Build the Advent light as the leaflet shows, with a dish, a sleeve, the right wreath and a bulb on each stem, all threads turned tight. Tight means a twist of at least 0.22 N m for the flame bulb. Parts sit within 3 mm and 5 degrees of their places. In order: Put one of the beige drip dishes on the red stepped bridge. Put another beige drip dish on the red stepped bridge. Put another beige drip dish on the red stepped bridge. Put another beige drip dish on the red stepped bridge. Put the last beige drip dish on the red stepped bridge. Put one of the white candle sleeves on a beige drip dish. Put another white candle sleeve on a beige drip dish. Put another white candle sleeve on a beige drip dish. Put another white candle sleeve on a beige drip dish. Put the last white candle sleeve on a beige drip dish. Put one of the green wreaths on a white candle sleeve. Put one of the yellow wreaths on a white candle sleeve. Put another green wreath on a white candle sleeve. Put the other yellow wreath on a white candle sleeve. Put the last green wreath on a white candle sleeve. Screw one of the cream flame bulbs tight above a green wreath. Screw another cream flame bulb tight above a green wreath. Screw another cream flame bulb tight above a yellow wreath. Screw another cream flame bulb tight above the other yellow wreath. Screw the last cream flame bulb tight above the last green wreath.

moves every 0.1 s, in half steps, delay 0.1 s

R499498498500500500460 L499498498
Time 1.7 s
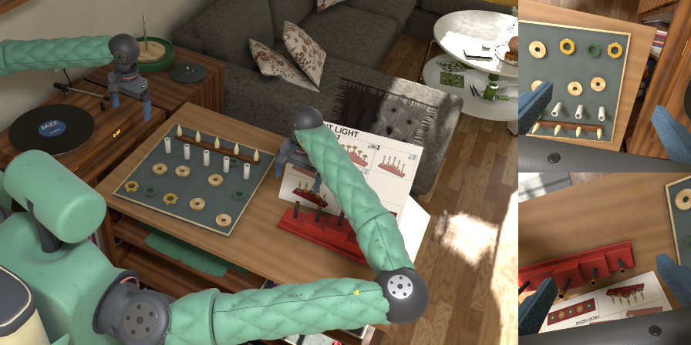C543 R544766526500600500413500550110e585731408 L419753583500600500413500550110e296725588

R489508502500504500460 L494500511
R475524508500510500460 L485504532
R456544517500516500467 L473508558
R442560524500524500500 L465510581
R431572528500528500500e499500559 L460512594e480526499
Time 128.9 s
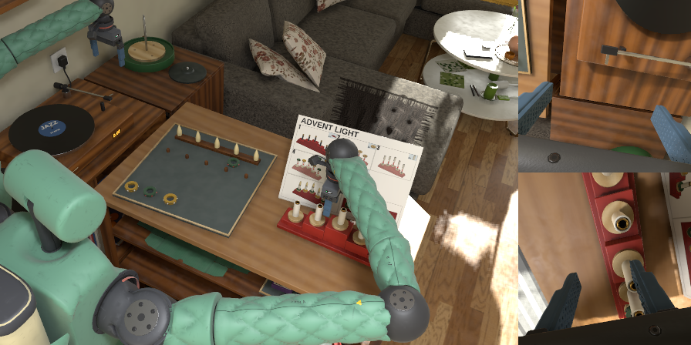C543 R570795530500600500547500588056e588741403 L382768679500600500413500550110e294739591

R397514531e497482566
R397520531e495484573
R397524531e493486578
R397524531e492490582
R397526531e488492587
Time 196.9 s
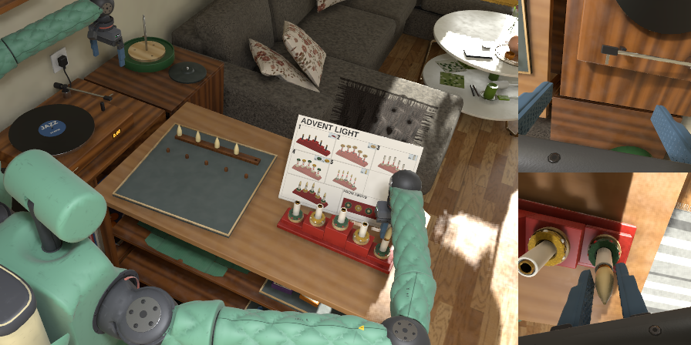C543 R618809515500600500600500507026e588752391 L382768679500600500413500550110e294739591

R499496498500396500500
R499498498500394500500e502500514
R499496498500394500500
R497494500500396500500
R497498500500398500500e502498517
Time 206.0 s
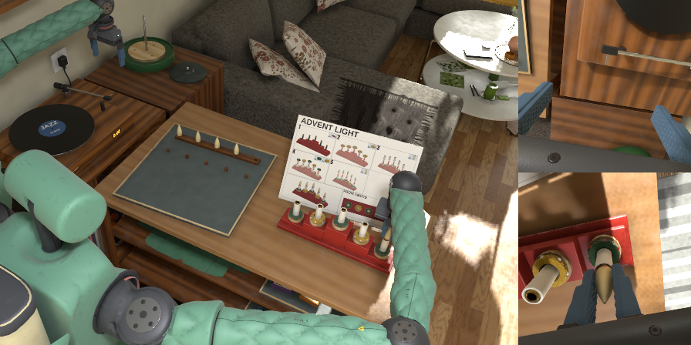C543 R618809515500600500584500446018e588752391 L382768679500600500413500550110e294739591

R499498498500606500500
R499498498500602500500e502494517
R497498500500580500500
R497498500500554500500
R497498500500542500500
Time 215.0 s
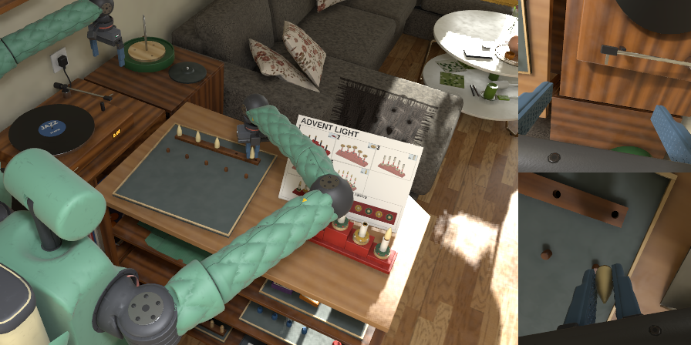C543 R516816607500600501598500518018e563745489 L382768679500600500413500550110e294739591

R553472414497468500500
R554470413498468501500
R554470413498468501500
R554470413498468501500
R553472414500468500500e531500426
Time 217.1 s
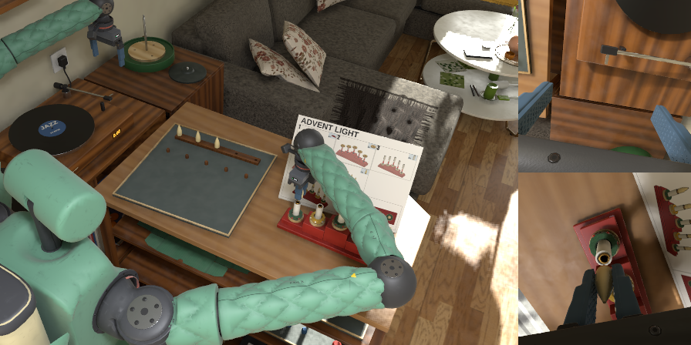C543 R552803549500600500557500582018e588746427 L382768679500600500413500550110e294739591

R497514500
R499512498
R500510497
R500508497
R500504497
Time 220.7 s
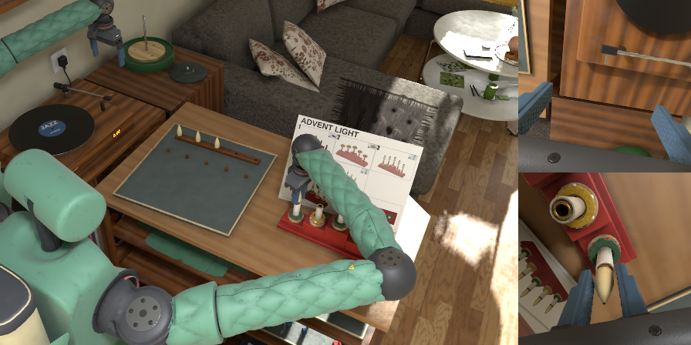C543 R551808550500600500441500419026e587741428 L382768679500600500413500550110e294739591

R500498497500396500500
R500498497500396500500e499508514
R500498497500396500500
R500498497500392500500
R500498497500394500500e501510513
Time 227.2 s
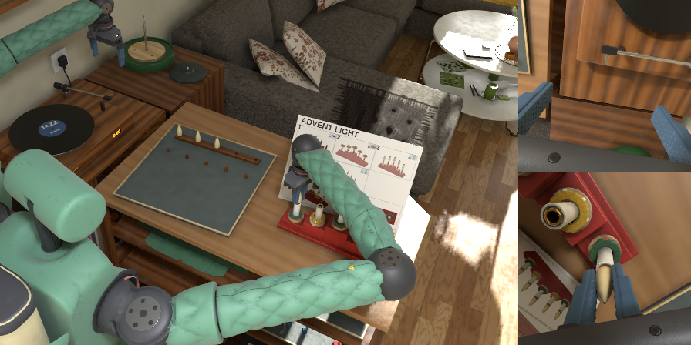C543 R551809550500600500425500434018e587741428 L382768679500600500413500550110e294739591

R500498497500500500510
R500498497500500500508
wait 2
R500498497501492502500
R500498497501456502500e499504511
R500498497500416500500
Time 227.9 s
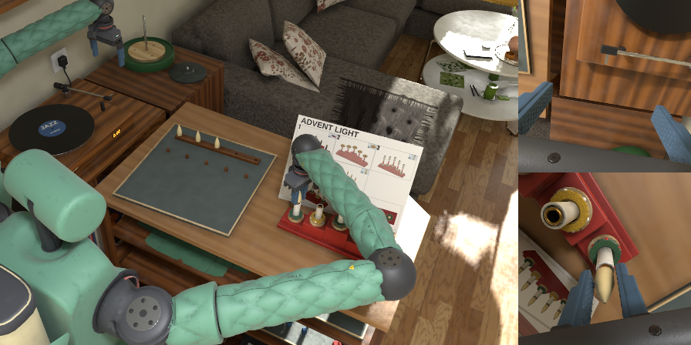C543 R551809550500600500426500432026e587741428 L382768679500600500413500550110e294739591

R499496498500398500500
R500498497500394500500e499510517
R502498499500396500500
R500496497500396500500
R500498497500396500500e501512513
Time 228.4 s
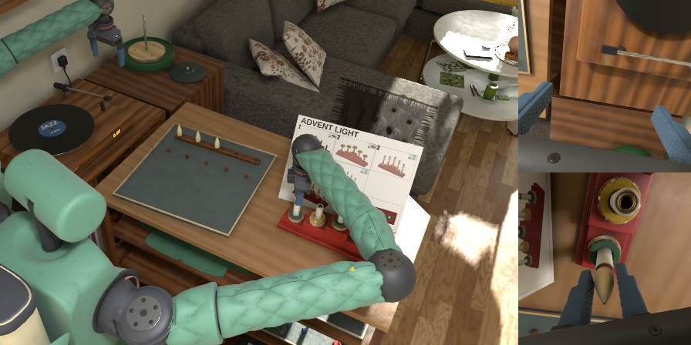C543 R551809550500600500508500400026e587743428 L382768679500600500413500550110e294739591

R500498497500394500500
R500496497500394500500e499506514
R500498497501396502500
R500498497501396502500
R500498497500394500500e499508514
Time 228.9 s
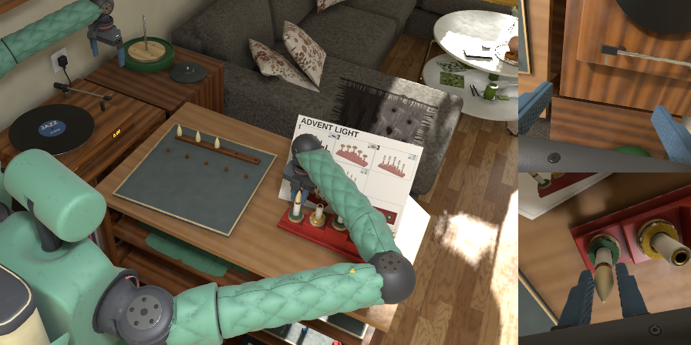C543 R551809550500600500593500462026e588746428 L382768679500600500413500550110e294739591

R500498500502398499500
R500496500500398500500
R500498497500396500500e499508514
R500498497501396502500
R500498497501396502500
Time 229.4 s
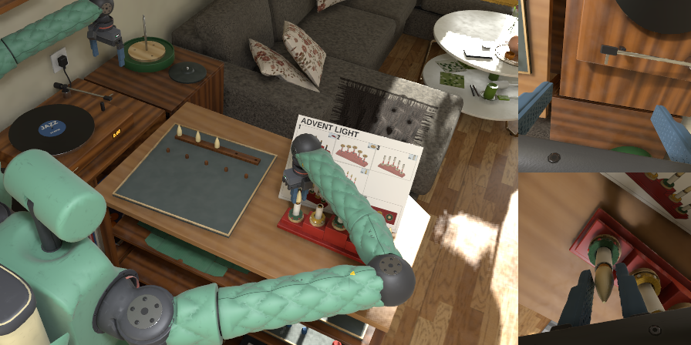C543 R551809550500600500582500557026e588747428 L382768679500600500413500550110e294739591

R500498497500396500500e499508514
R500498497500396500500
R499496498500396500500
R500498497500396500500e499510514
R500498497500394500500
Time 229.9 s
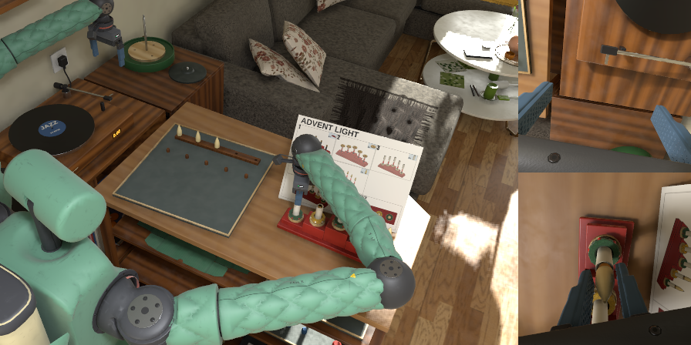C543 R551809550500600500507500600026e588749428 L382768679500600500413500550110e294739591

R500498497500392500500
R500498497500396500500e499508514
R500498497500398500500
R500496497500398500500
R500498497500394500500e499508514
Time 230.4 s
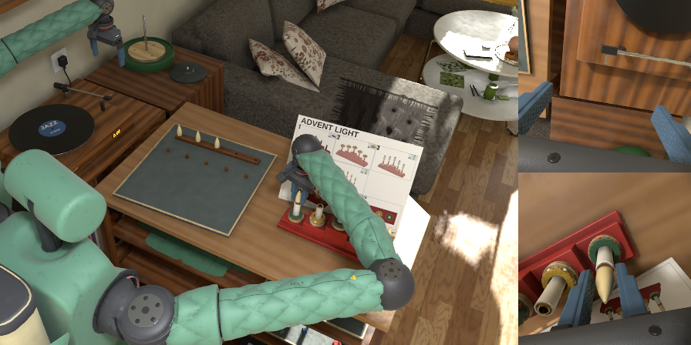C543 R551809550500600500420500560026e588751428 L382768679500600500413500550110e294739591

R502498499500402500500
R500498497500438500500
R500498497
R500498497500498500500
R500498497500500500483
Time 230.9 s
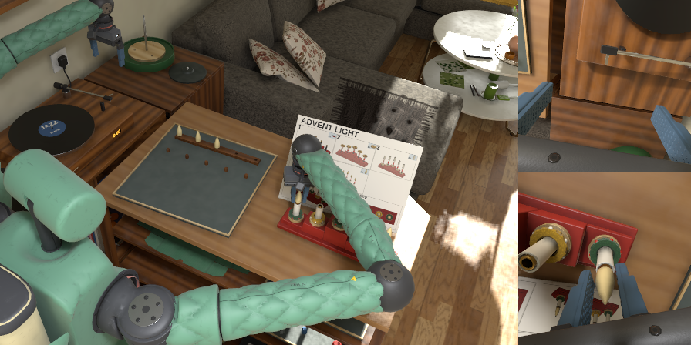C543 R551809550500600500400500497026e588752428 L382768679500600500413500550110e294739591

hold
hold
hold
R502498499500508500500
R502498499500544500500e498496513
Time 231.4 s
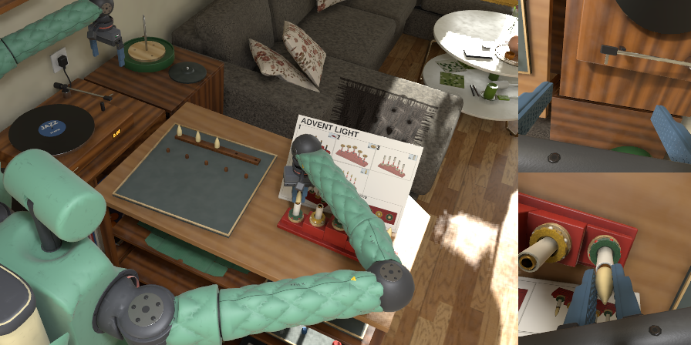C543 R551809550500600500400500497018e588752428 L382768679500600500413500550110e294739591

R502498499500584500500
R502498499500604500500
R502498499502608499500e498496513
R502498499502608499500
R502498499500604500500
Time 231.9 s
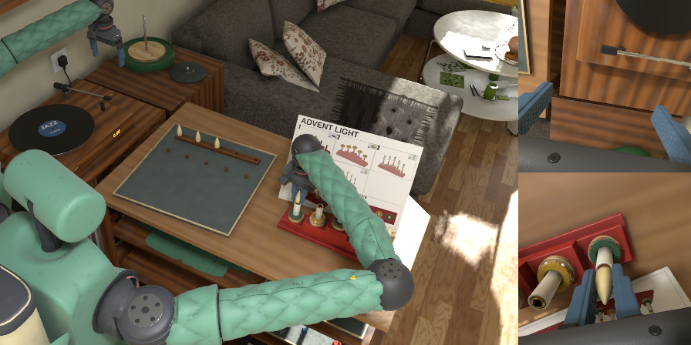C543 R551809550500600500423500564018e588750428 L382768679500600500413500550110e294739591

R502498499500608500500e498496513
R503498497502606499500
R503498497502606499500
R503498497500608500500e498494513
R502498496500604500500
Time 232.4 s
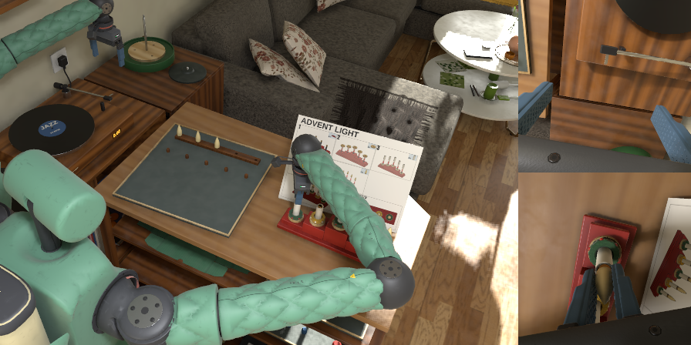C543 R551809550500600500513500599018e588750428 L382768679500600500413500550110e294739591

R502498496500608497500
R502498496500606500500e498498513
R502498496500608500500
R502498496499606498500e498494513
R502498496499606498500
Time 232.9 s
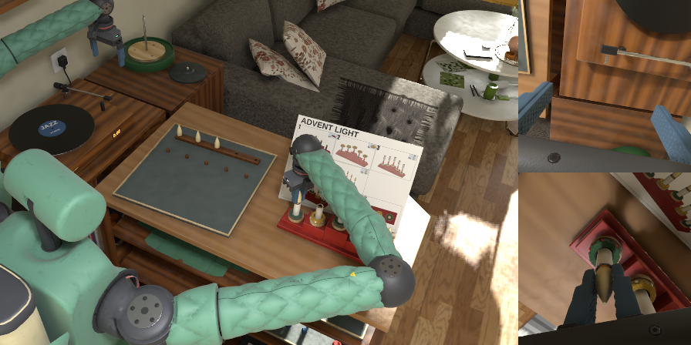C543 R551809550500600500594500535018e588747428 L382768679500600500413500550110e294739591

R502498496500608500500e496490514
R500498494500606500500
R500498494499608498500
R500498494500604500500
R499498496500606500500e496492517
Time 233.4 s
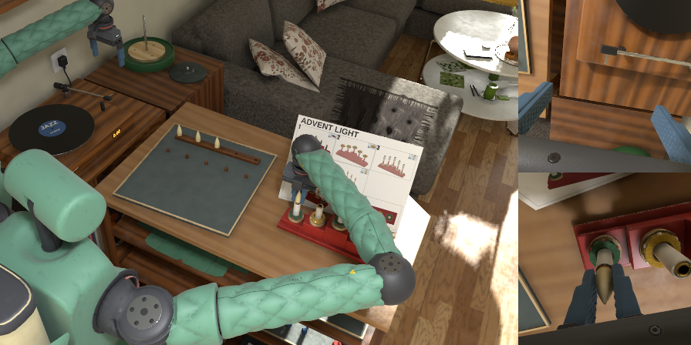C543 R551809550500600500579500439018e587745428 L382768679500600500413500550110e294739591

R499498496498606501500
R499498496498606501500
R499498496500606500500e496492517
R499498496500608500500
R500498497498608501500
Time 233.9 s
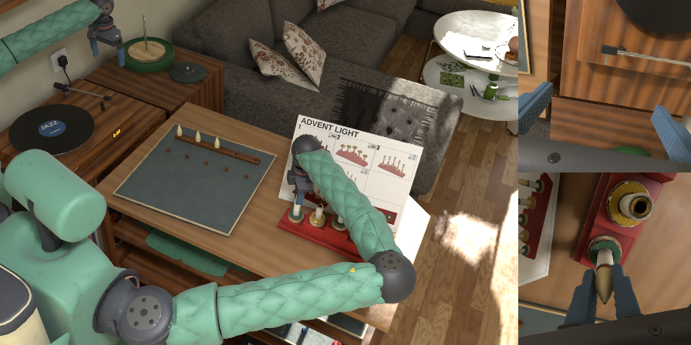C543 R551809550500600500503500400018e587743428 L382768679500600500413500550110e294739591

R500498497498604501500e498498515
R500498497500598500500
R500498497500560500500
R500498497500520500500
hold
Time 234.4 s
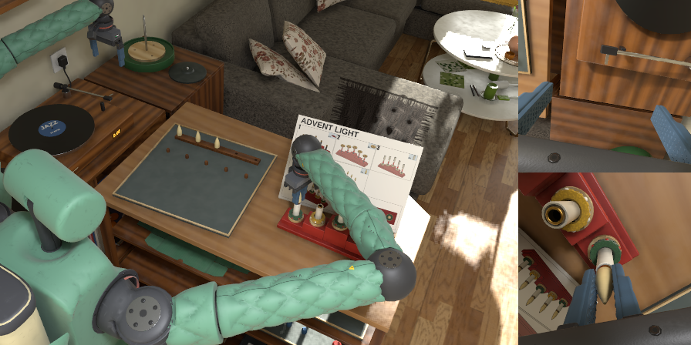C543 R551809550500600500425500433018e587741428 L382768679500600500413500550110e294739591

hold
R499498498500500500510
R499498498500500500508
hold
hold
R500496497501492502500
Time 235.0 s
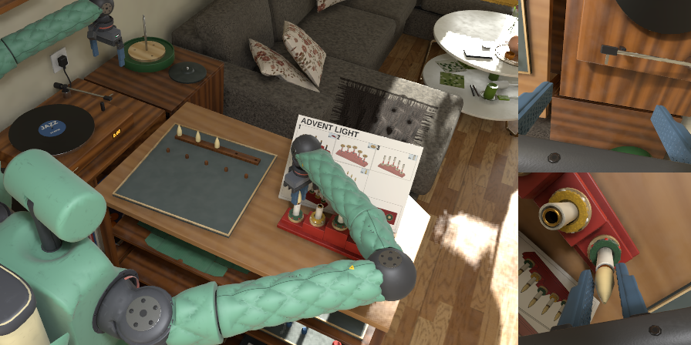C543 R551809550500600500424500435026e587741429 L382768679500600500413500550110e294739591

R500496497501456502500e499502508
R502498496500416500500
R500498497500400500500
R502498499500396500500e499508517
R502498499500396500500
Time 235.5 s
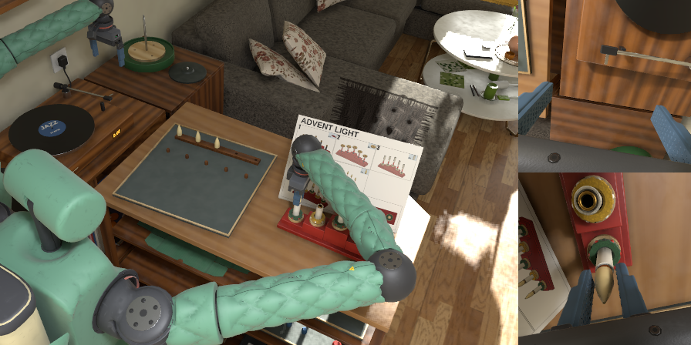C543 R551809550500600500468500405026e587743428 L382768679500600500413500550110e294739591

R500498497500394500500
R500498497500396500500
R500498497500394500500e499506514
R500498497501396502500
R499496498501394502500
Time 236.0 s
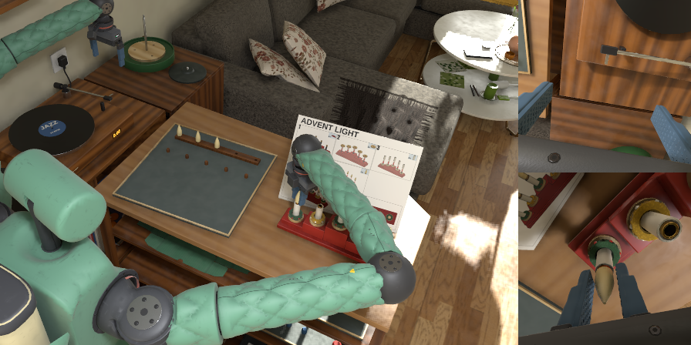C543 R551809550500600499561499421026e587744428 L382768679500600500413500550110e294739591

R500498497500394500500e501514513
R500498497502396499500
R500496497502398499500e499506511
R500498497500398500500
R499498498498394501500
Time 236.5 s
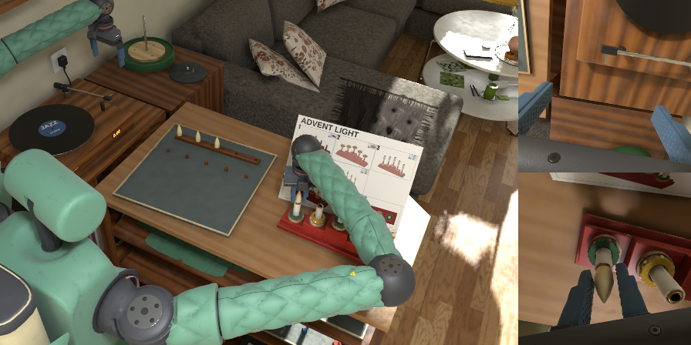C543 R551809550501600500600499508026e588746428 L382768679500600500413500550110e294739591

R502498499500394500500e499510514
R502498499501396502500
R500496497501396502500e499508511
R500498497500394500500
R499496498500394500500
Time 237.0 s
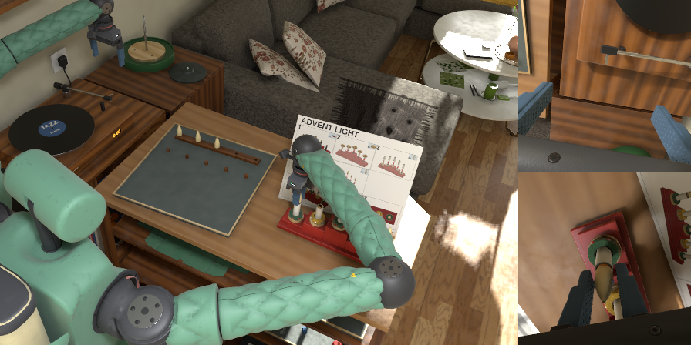C543 R551809550500600500537500593026e588749428 L382768679500600500413500550110e294739591

R499498498500398500500e499508514
R500498497500396500500
R500498497500394500500
R500498497500396500500e499508514
R500498497500394500500
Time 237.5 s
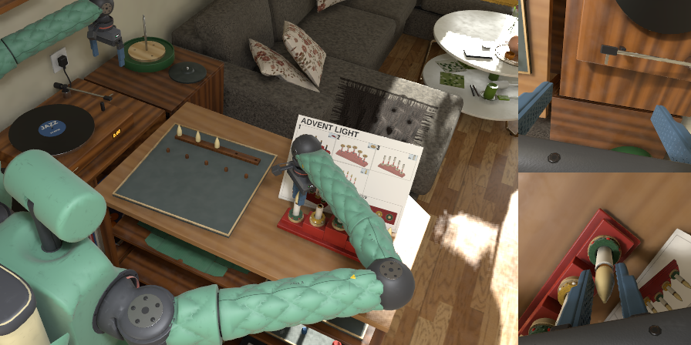C543 R551809550500600500452500588026e588751428 L382768679500600500413500550110e294739591

R500496497500394500500
R500498497500398500500e499508514
R502498499500404500500
R500498497500440500500
R500498497500478500500
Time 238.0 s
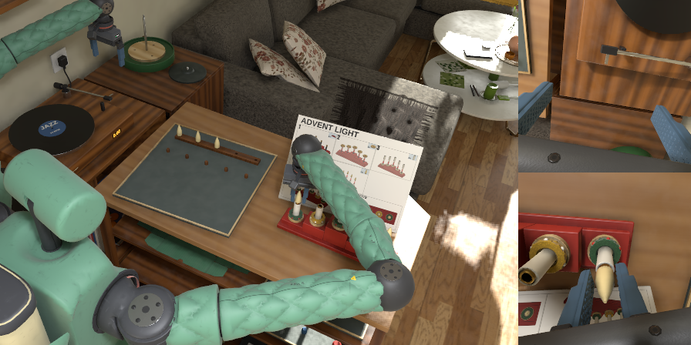C543 R551809550500600500400500504026e588752428 L382768679500600500413500550110e294739591

hold
R500498497500500500483
hold
hold
hold
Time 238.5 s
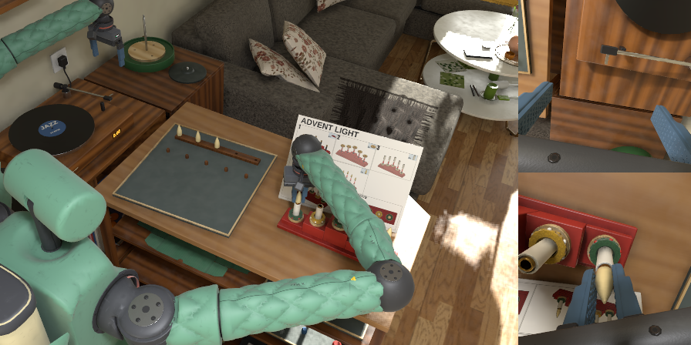C543 R551809550500600500400500499018e588752428 L382768679500600500413500550110e294739591

R500498497500508500500
R500498497500544500500e498496513
R500498497500584500500
R500498497500602500500
R500498497500604500500e498496513
